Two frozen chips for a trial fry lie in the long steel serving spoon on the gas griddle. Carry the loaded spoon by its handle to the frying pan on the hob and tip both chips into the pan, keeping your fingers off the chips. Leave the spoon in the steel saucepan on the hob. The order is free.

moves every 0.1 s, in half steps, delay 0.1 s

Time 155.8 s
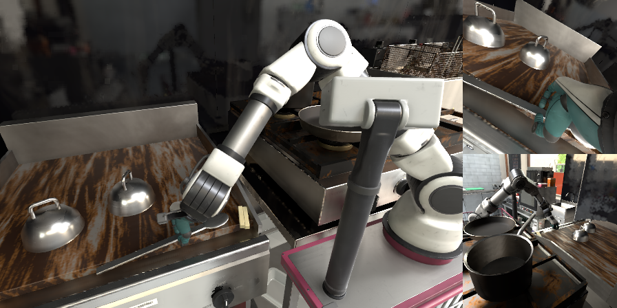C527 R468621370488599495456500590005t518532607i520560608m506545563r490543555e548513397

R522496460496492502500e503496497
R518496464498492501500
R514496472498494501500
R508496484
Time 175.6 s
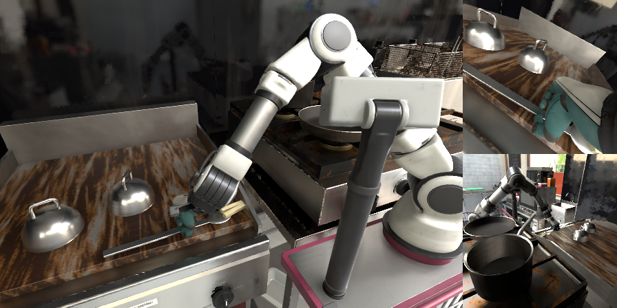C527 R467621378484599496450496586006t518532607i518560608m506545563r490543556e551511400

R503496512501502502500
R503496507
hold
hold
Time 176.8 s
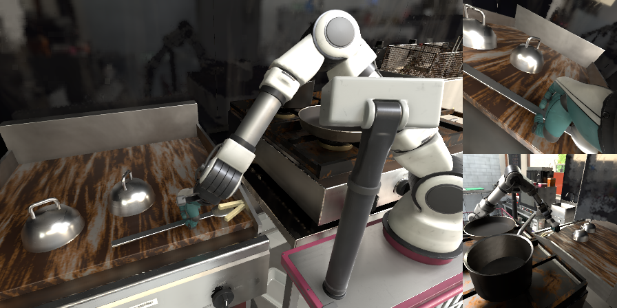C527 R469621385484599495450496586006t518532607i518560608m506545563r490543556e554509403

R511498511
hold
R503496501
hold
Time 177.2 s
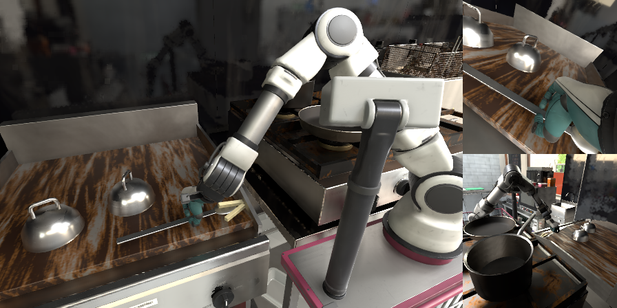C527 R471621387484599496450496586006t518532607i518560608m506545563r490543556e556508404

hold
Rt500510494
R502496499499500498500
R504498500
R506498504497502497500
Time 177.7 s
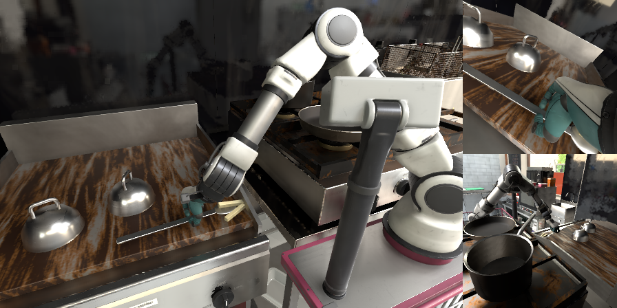C527 R471621387485599495450496586006t518532607i518560608m506545563r490543556e556508404

R509498507497502497500
R509498507496502495500
R509500507496502495500
R509500507496504495500
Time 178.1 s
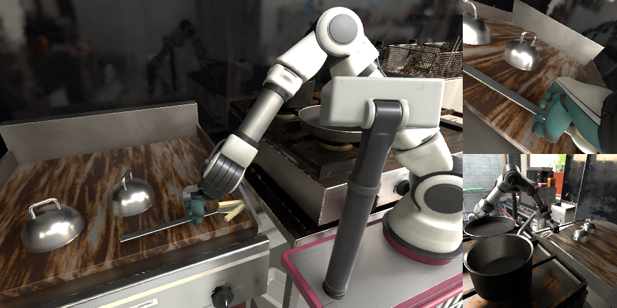C527 R473622389487599493451500587006t518532607i518560608m506545563r490543556e557508406

R511500506496504495500
R511498506496502495500
R508498503496500495500
R503500501498500494500
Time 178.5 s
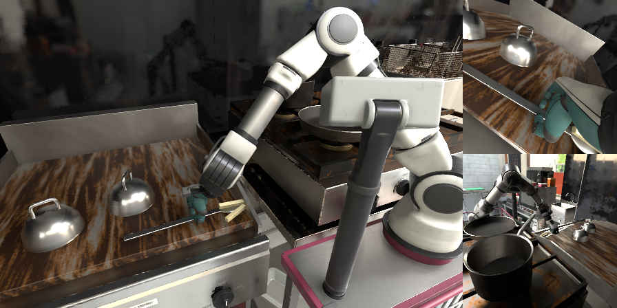C527 R475622390491599490453505588006t518532607i518560608m506545563r490543556e558508408

R498500501498500494500
R494500500498502496500e493512514
R486498504499504498500e489514511
R483498505499504498500
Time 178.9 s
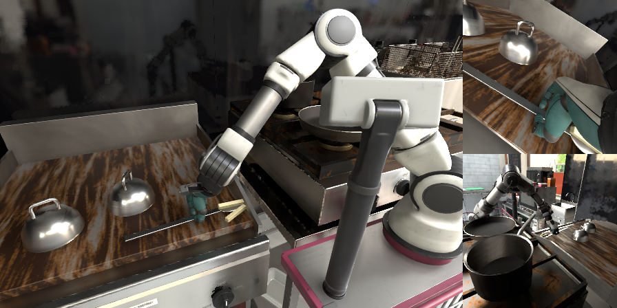C527 R474623391494599488454508588006t518532607i518560608m506545563r490543556e556510410

R482498503
R486500504502504499500
R492500501
R496500500t500505497i501495497
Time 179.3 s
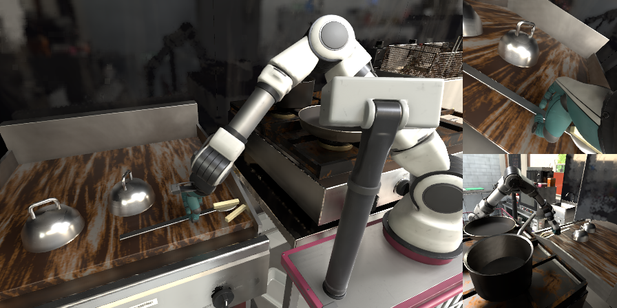C527 R470624392495599489456508590006t518532607i518560608m506545563r490543556e554512410

Rt501500500i500499500
Rt500498500i500502500
Rt500495501i500504500
Rt499492501i499509499m500499503r500499502
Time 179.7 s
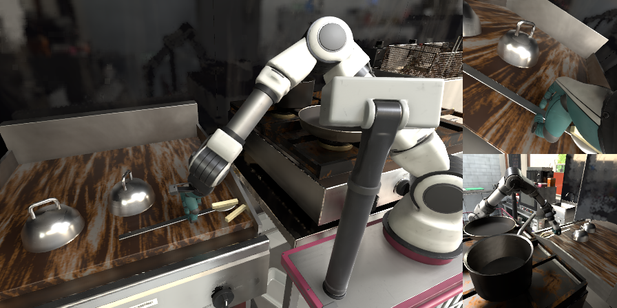C527 R470624392495599489456508590006t518531607i518560608m506545563r490543556e554512410

Rt499495500i499507500m500499507r500498506
Rt499498499i499504500m500498507r500497507
R501496497499500498500t500501499m500499507r500498506
R504496498504500498500m500500505r500499504
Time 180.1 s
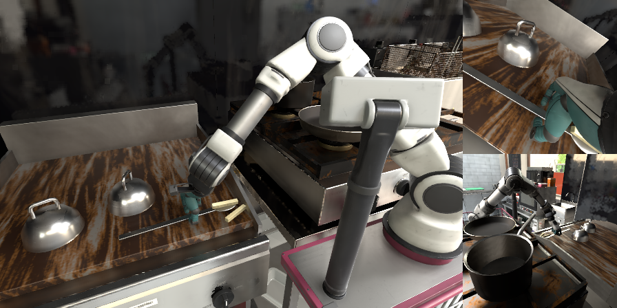C527 R470624392495599489456508590016t517525607i517568608m506543569r490541561e554512410

R506496500508500499500r500500503
R508496499513502499500
R508496499513502499500m500500501
R506498500510502498500
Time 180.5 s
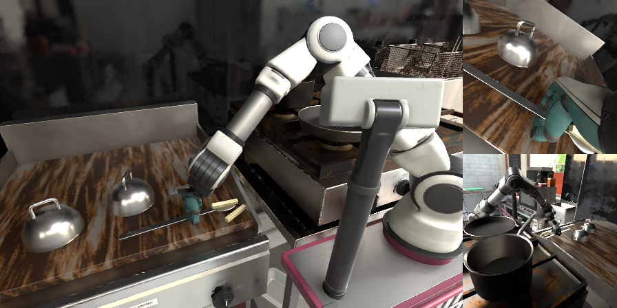C527 R471624392496600494457504590015t517526607i517568608m506543573r490540565e553512408

R504498498506500498500
hold
hold
hold
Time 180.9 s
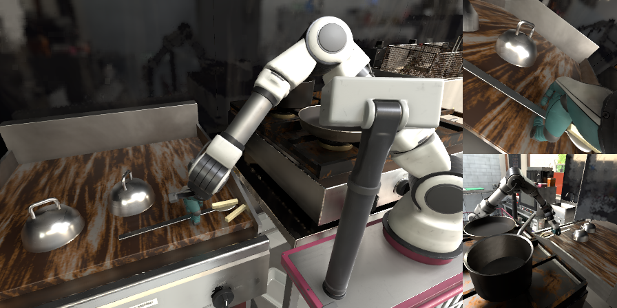C527 R471624392497600498457500590015t517526607i517568608m506543574r490540566e552512406

R499500498
R497502499
R499504498
R501504497
R501504497
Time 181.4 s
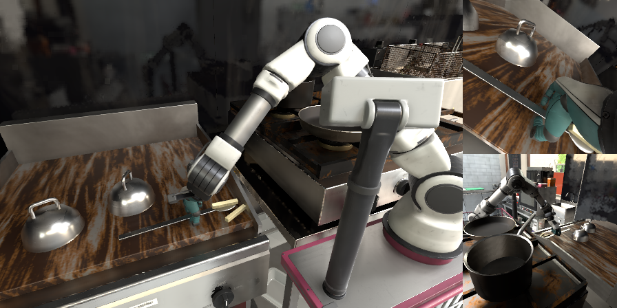C527 R471624393497600498457500590015t517526607i517568607m506543574r490540566e552513406

R502496499
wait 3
R501498497
hold
Rt500505500i501495500
hold
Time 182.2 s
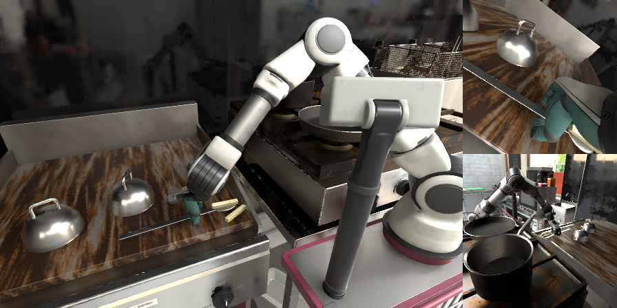C527 R471624393497600498457500590015t517526607i517568608m506543574r490540566e552513406

Ri501495500
Ri500495500
Rt500501500i500495500
Rt500497500i500495500
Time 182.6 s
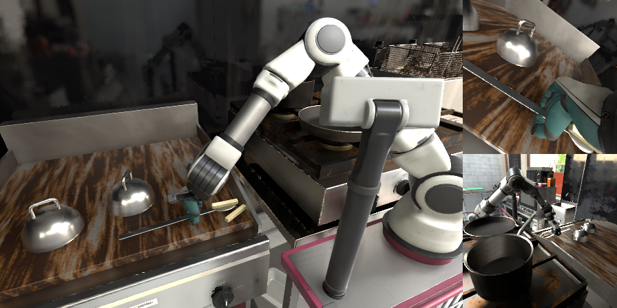C527 R471624392497600498457500590007t517531607i518562608m507543574r490540566e552513406

Rt500500499i500498499
Rt501505497i501496497m500500498r500500498
Rt501510496i501494496m500500497r500500497
R502500499t501509496i502493496m500500497
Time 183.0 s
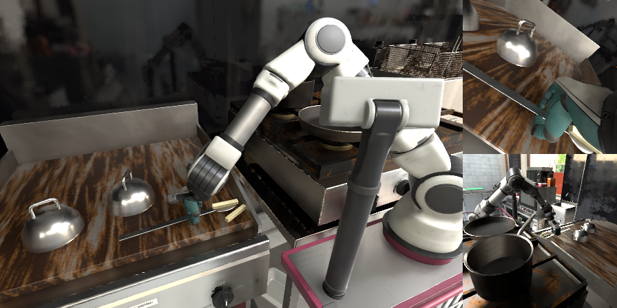C527 R471624392497600498457500590006t518531606i518560607m507543573r490540565e552513406

Rt501510496i502490496m500500497r500500497
Rm500500497r500500497
Rm500500497
Ri501490495m500500497r500501497
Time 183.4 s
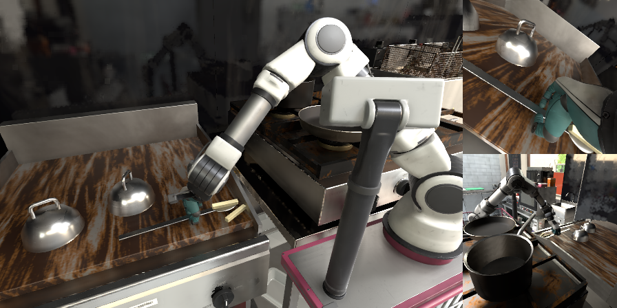C527 R471624392497600498457500590005t518532606i519560608m507543569r490540561e552512406

hold
Rm500500497r500501497
R502500499
R502496499
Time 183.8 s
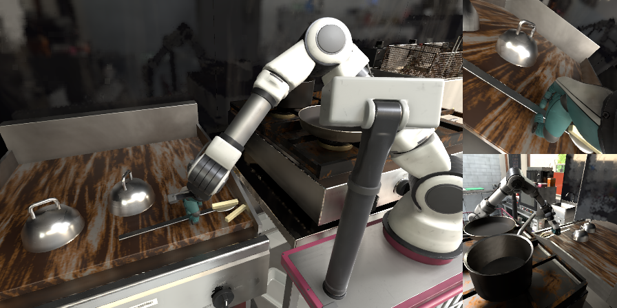C527 R471624392497600498457500590005t518532607i518560608m507543566r490541558e552512406

Rm500501498r500501499
R502494499498502501500
R502488499496502502500
R502486499
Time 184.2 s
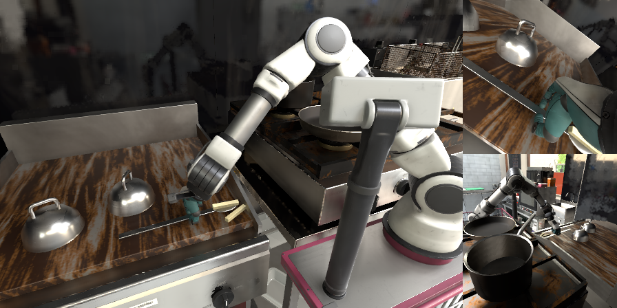C527 R471624392497600498457501590005t518532607i518560608m507544564r490542556e552512406

R502488499499500503500
R501492497
hold
hold
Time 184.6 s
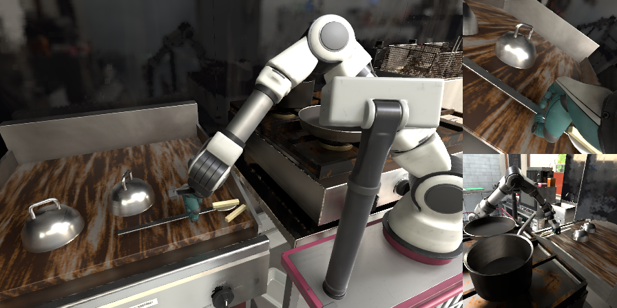C527 R471622392495600496458501591005t518532607i518560608m507544563r490542556e553511406

R500496500
hold
R502494499
R502492499
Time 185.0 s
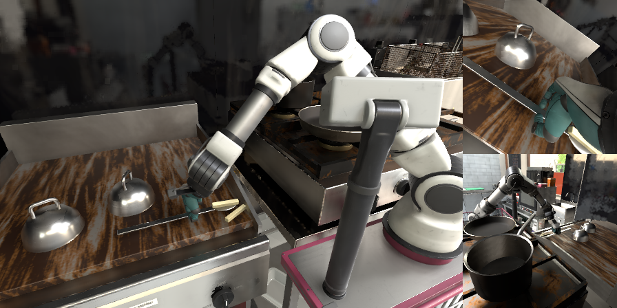C527 R471622392495600496458501591005t518532607i518560608m507544563r490542556e553511406

R502484499497500499500
R502478499
R502470499497500499500
R499462498497500499500
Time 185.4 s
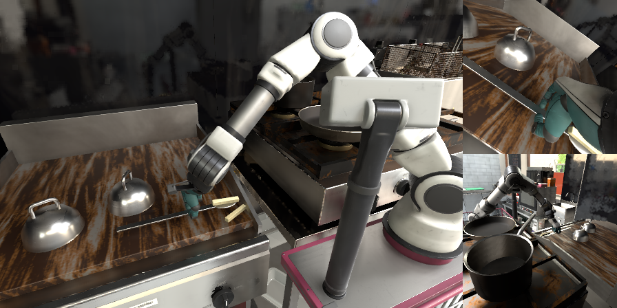C527 R471618392496600495458503591005t518532607i518560608m507544563r490542556e555509406

R499458498497500497500
R500458500497500497500
R500462500
R501466497497500499500
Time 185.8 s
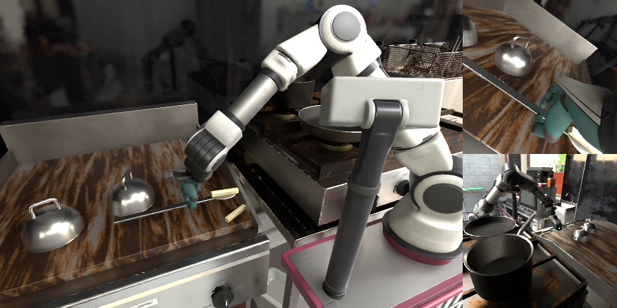C527 R471611393498600493458506591005t518532607i518560608m507544563r490542556e558507406

R501474497
R500482500
R500488500
hold
